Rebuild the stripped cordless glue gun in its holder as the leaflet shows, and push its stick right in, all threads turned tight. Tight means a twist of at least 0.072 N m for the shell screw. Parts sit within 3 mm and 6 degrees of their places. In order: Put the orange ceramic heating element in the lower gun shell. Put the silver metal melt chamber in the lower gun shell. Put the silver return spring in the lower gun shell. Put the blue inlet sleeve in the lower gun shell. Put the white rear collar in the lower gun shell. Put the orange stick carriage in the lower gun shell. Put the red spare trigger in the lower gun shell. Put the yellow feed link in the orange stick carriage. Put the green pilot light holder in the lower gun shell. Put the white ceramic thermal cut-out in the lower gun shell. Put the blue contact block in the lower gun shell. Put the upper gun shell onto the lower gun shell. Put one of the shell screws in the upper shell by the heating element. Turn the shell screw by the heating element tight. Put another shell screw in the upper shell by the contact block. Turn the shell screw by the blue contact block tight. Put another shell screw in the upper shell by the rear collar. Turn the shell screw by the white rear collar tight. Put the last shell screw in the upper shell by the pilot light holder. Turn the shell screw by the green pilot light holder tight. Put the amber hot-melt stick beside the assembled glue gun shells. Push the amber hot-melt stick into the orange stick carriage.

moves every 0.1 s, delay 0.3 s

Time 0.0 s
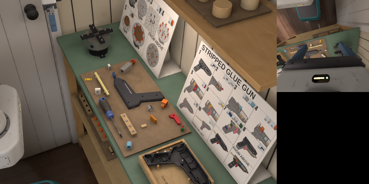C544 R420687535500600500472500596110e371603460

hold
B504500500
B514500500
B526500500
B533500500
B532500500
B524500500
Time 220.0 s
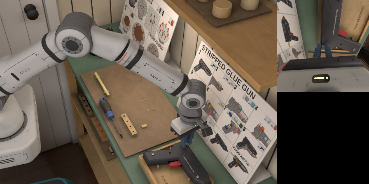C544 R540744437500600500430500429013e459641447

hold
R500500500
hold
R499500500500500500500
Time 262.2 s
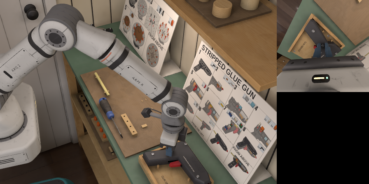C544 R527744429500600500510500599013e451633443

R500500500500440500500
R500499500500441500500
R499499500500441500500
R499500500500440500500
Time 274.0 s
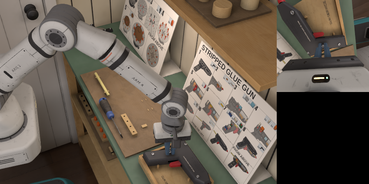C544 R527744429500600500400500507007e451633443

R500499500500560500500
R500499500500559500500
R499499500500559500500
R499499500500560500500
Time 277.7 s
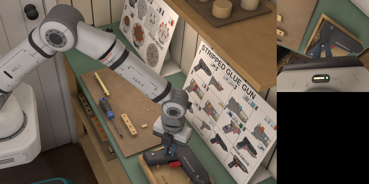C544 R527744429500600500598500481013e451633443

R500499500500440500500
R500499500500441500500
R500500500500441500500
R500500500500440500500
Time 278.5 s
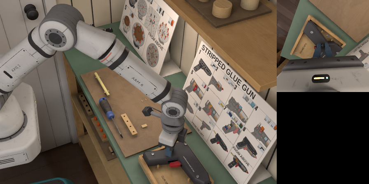C544 R527744429500600500519500598013e451633443

R500500500500440500500
R500499500500440500500
R500499500500440500500
R500500500500440500500
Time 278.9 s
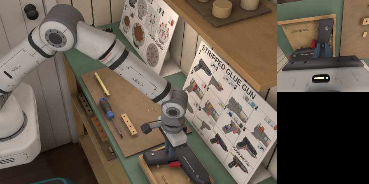C544 R527744429500600500441500581013e451633443

R499500500500440500500
R499500500500441500500
R500499500500441500500
R500500500500440500500
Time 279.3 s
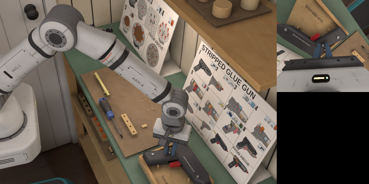C544 R527744429500600500400500499013e451633443

R500500500500440499500
R499500500500444499500
R500499500500464500500
R500500500500485500500
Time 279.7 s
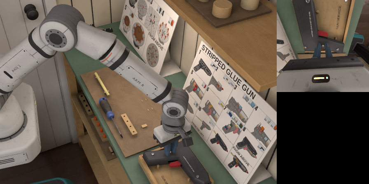C544 R527744429500600500426500433013e451633443

hold
hold
hold
hold
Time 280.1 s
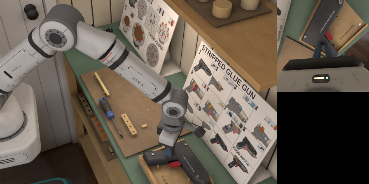C544 R527744429500600500461500408013e451633443

R500500500500500500486
hold
hold
hold
R500500500500504500500
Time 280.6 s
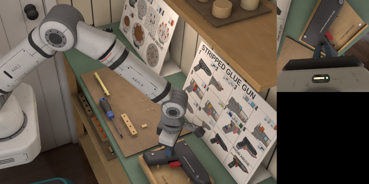C544 R527744429500600500460500408010e451633443

R500500500500523500500
R500500500500544500500
R500500500500557500500
R500500500500560500500
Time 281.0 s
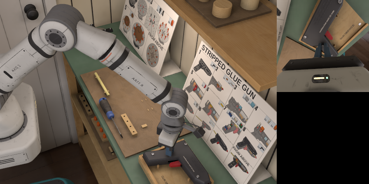C544 R527744429500600500443500418008e451633443

R500500500500560500500
R500500500500559500500
R500500500500559500500
R500500500500560500500
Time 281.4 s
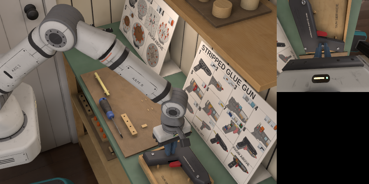C544 R527744429500600500403500477008e451633443

R500499500500560500500
R500499500500560500500
R500499500500560500500
R500499500500560500500
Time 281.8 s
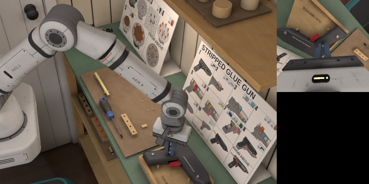C544 R527744429500600500417500556008e451633443

R500499500500559500500
R499499500500559500500
R499499500500560500500
R499499500500560500500
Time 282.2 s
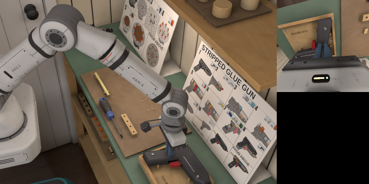C544 R527744429500600500496500600008e451633443

R500499500500560500500
R500499500500559500500
R500499500500559500500
R500499500500560500500
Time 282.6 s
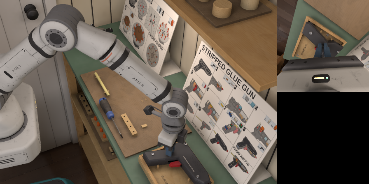C544 R527744429500600500564500577008e451633443

R499499500500560499500
R500499500500560499500
R500499500500560500500
R500499500500560500500
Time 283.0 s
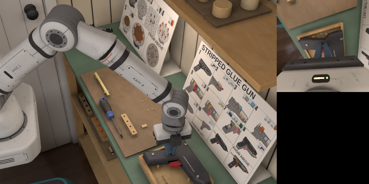C544 R527744429500600500600500505008e451633443

R500499500500559500500
R499499500500559500500
R500499500500560500500
R500499500500556500500
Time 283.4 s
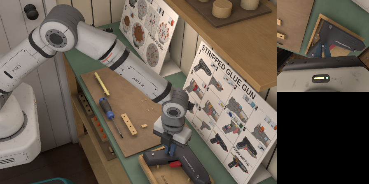C544 R527744429500600500563500422008e451633443

R500499500500537500500
hold
hold
hold
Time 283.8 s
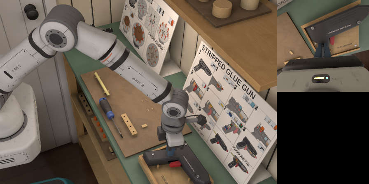C544 R527744429500600500506500400008e451633443

R499499500500500500510
R499499500500500500505
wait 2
R500500500500488500500
R500500500500466500500
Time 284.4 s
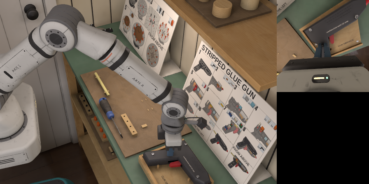C544 R527744429500600500504500400013e451633443

R500500501500448500500
R500500501500441500500
R500500500500440500500
R500500500500440500500
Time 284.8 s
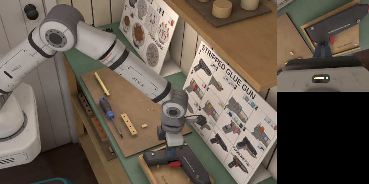C544 R527744429500600500533500406013e451633443

R500500500501440500500
R500500500501440500500
R500500499500441500500
R500500500500441500500
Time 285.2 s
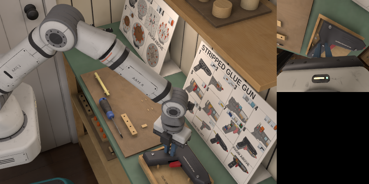C544 R527744429500600500592500461013e451633443

R500499500500440500500
R500499500500440500500
R499500500500440500500
R499500500500440500500
